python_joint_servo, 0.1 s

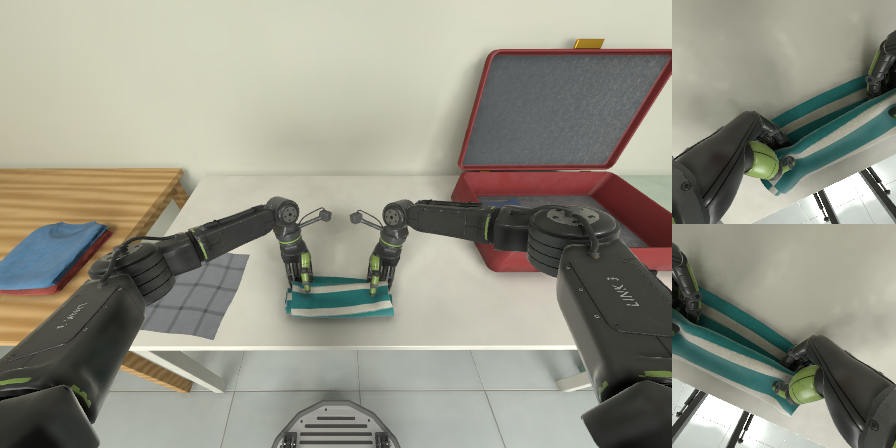R joints 80 26 -109 74 108 -70 51, 425 -99 36, -80 21 -56, 57 0 -82, 13, tips 16 34 125, 21 62 126, 4 62 126, -13 57 122, -28 57 109. L joints 65 23 -81 70 87 -86 52, 432 77 38, -80 -19 -56, -58 1 82, 11, tips 15 -36 125, 21 -61 126, 4 -62 125, -12 -57 122, -28 -58 109. Torso joints 415. Base. Head 0 46. Camera 105 0 625, 69 0 -72, 0 -100 0
right.servo_j([1.393, 0.456, -1.898, 1.284, 1.881, -1.230, 0.883])
right.gripper.move(0.013)
right.move_thumb(0.016, 0.034, 0.125)
right.move_index(0.021, 0.062, 0.126)
right.move_middle(0.004, 0.062, 0.126)
right.move_ring(-0.013, 0.057, 0.122)
right.move_little(-0.028, 0.057, 0.109)
left.servo_j([1.127, 0.408, -1.413, 1.226, 1.523, -1.504, 0.912])
left.gripper.move(0.011)
left.move_thumb(0.015, -0.036, 0.125)
left.move_index(0.021, -0.061, 0.126)
left.move_middle(0.004, -0.062, 0.125)
left.move_ring(-0.012, -0.057, 0.122)
left.move_little(-0.028, -0.058, 0.109)
torso.move(0.415)
base.move(0.000, 0.000, 0.000)
head.move(0.001, 0.801)

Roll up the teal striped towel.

right.servo_j([1.434, 0.508, -1.924, 1.430, 1.754, -1.116, 0.989])
right.gripper.move(0.017)
right.move_thumb(0.015, 0.030, 0.125)
right.move_index(0.021, 0.063, 0.125)
right.move_middle(0.004, 0.064, 0.126)
right.move_ring(-0.013, 0.064, 0.122)
right.move_little(-0.028, 0.064, 0.109)
left.servo_j([1.137, 0.472, -1.433, 1.381, 1.426, -1.415, 0.999])
left.gripper.move(0.017)
left.move_thumb(0.015, -0.031, 0.124)
left.move_index(0.021, -0.064, 0.125)
left.move_middle(0.004, -0.064, 0.125)
left.move_ring(-0.012, -0.064, 0.122)
left.move_little(-0.028, -0.065, 0.109)
head.move(0.001, 0.799)
